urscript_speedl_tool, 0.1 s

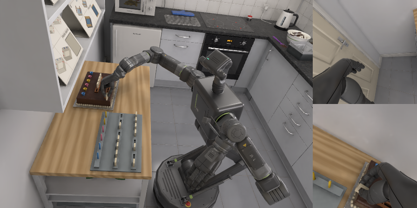R -192 877 1089, -2 98 -21, -100 -3 -3, 3, tips 15 38 124, 23 57 125, 6 55 126, -10 41 58, -21 41 53. L 253 741 492, 0 100 1, 75 0 66, 96, tips 15 12 123, 21 -106 124, 4 -106 125, -13 -107 122, -28 -104 102. Base. Camera 999, 8 64 76, 99 -12 0

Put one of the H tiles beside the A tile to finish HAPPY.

speedl(in_tool([-0.159, 0.145, -0.088, 0.00, 0.00, 0.00]), a=5) # right
rq_move(255) # right
set_thumb([0.000, 0.000, 0.000]) # right
set_index([0.000, 0.000, 0.000]) # right
set_middle([0.000, 0.000, 0.000]) # right
set_ring([-0.007, 0.005, -0.010]) # right
set_little([0.000, 0.000, 0.000]) # right
speedl(in_tool([0.000, 0.000, 0.000, 0.00, 0.00, 0.00]), a=5) # left
rq_move(0) # left
set_thumb([0.000, 0.000, 0.000]) # left
set_index([0.000, 0.000, 0.000]) # left
set_middle([0.000, 0.000, 0.000]) # left
set_ring([0.000, 0.000, 0.000]) # left
set_little([0.000, 0.000, 0.000]) # left
set_base([0.000, 0.000, 0.00])
